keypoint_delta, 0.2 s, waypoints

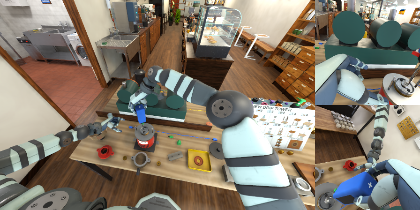R -92 402 363, 2 100 -2, -96 2 -27, 36, tips 7 11 104, 19 59 105, 5 60 104, -8 32 49. L -218 550 374, 86 50 -1, 0 -1 -100, 49, tips 13 2 105, 13 -81 106, 5 -37 62, -9 -34 55. Base. Head 10 45. Camera 1565, 0 71 71, 100 0 0

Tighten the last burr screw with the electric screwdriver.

R500497500486501496514501504t504533491i499485495m500485495r500500500 L500500500500500496500500505t500500500i500500500m500500499r500500500 B500500500
